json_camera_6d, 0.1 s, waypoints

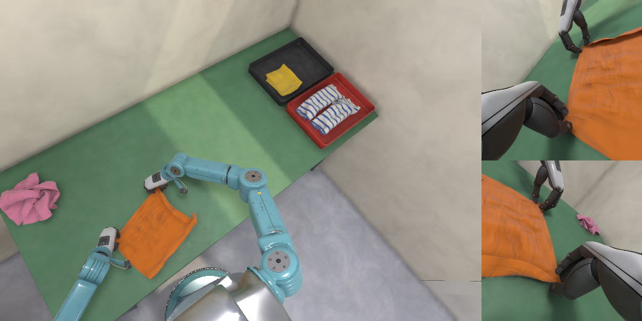R -344 120 1133, -13 39 91, -97 14 -20, 17, tips 16 31 125, 21 65 126, 4 61 126. L -470 302 1036, -13 37 92, 20 92 -34, 10, tips 15 -32 125, 21 -58 126, 4 -57 126. Base. Camera 1939, 13 -39 -91
{"right": {"position": [-0.344, 0.120, 1.133], "rotation": [0.206, 0.910, -0.359, -0.969, 0.139, -0.203], "gripper": 0.017, "thumb": [0.016, 0.031, 0.125], "index": [0.021, 0.065, 0.126], "middle": [0.004, 0.061, 0.126]}, "left": {"position": [-0.470, 0.302, 1.036], "rotation": [0.970, -0.144, 0.194, 0.203, 0.919, -0.337], "gripper": 0.010, "thumb": [0.015, -0.032, 0.125], "index": [0.021, -0.058, 0.126], "middle": [0.004, -0.057, 0.126]}, "base": [0.000, 0.000, 0.000]}

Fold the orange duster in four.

{"right": {"position": [-0.343, 0.120, 1.135], "rotation": [0.202, 0.913, -0.355, -0.970, 0.138, -0.199], "gripper": 0.007, "thumb": [0.015, 0.036, 0.125], "index": [0.021, 0.058, 0.126], "middle": [0.004, 0.055, 0.126]}, "left": {"position": [-0.471, 0.304, 1.039], "rotation": [0.971, -0.138, 0.195, 0.198, 0.920, -0.337], "gripper": 0.000, "thumb": [0.015, -0.039, 0.124], "index": [0.021, -0.050, 0.125], "middle": [0.004, -0.052, 0.125]}, "base": [0.000, 0.000, 0.000]}
